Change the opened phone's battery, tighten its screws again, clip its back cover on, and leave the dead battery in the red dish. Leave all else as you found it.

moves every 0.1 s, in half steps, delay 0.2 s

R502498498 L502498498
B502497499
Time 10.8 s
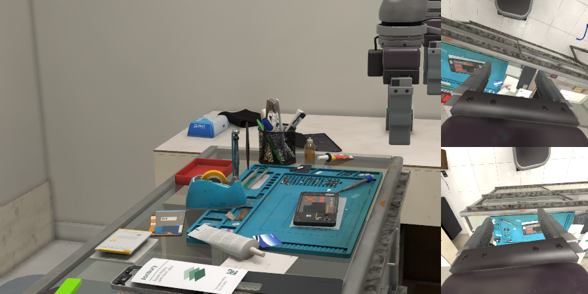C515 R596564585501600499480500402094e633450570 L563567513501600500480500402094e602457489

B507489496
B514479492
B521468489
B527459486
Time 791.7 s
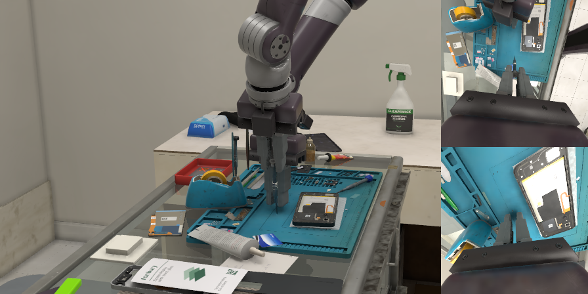C515 R523615578499600498587500450012e571510596 L519586543507594533593506464014e553474527

R501496506498536500500
R501496506500560498500
R499494508500580498500
R499494510500590498500
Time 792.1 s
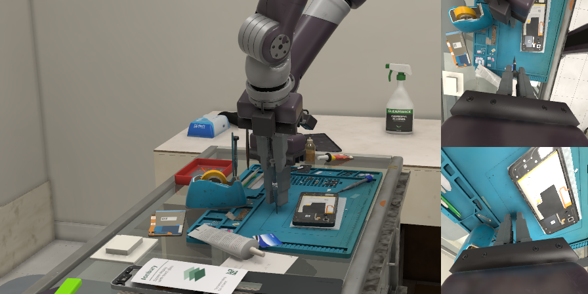C515 R523615579499600498572499431012e571510596 L519586543507594533593506464014e553474527

R499494510500592498500
R501496510500594498500
R501494510500596500500
R501494510502592500500
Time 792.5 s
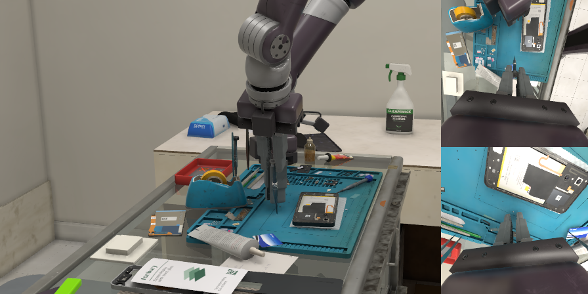C515 R522614581500600500505500400012e571510597 L519586543507594533593506464014e553474527

R503496508502592500500
R505498507504592500500
R509498507506592501500
R509498507508592501500
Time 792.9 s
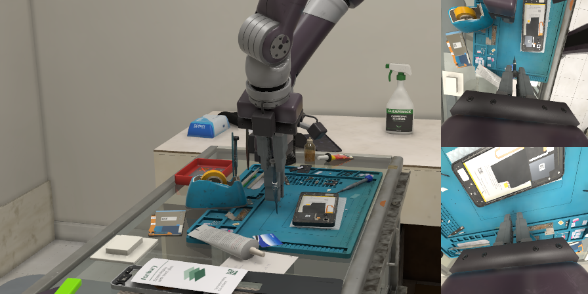C515 R522614582500600502449502414012e571510597 L519586543507594533593506464014e553474527

R512498505508592503500
R512500505508590505500
R512498505509590507500
R512498505509584507500
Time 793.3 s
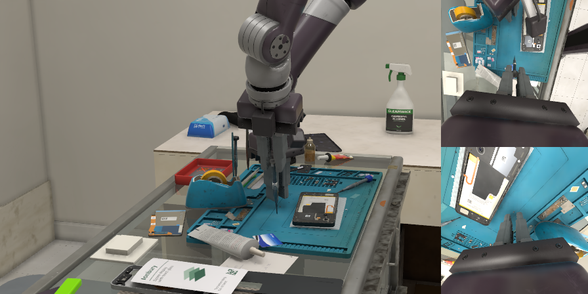C515 R524614583502600508407505464012e572510596 L519586543507594533593506464014e553474527

R510498505509574507500
R508500505506556505500
R508500503504536504500
R506498503502518502500
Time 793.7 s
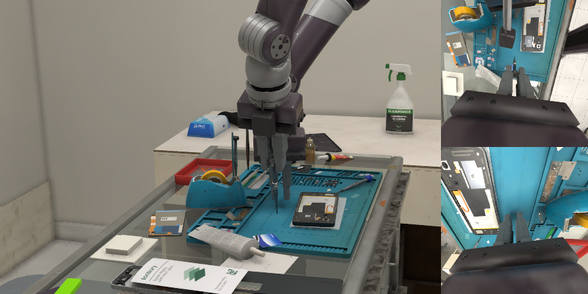C515 R525614584503599513401501516012e572511595 L519586543507594533593506464014e553474527

hold
hold
hold
hold
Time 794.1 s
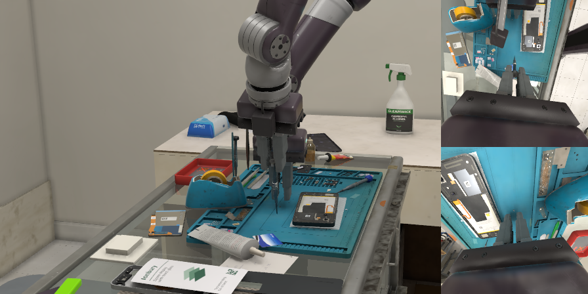C515 R525614584503599513403500524012e572511594 L519586543507594533593506464014e553474527

R502508500
R500518500500502500500
R500516500
R502508502
hold
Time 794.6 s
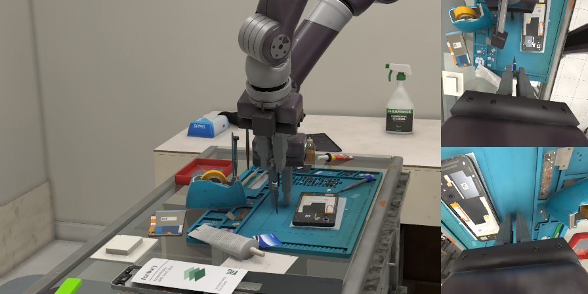C515 R525617584504599514403500525012e572514594 L519586543507594533593506464014e553474527

R504500502
hold
hold
R502500500
hold
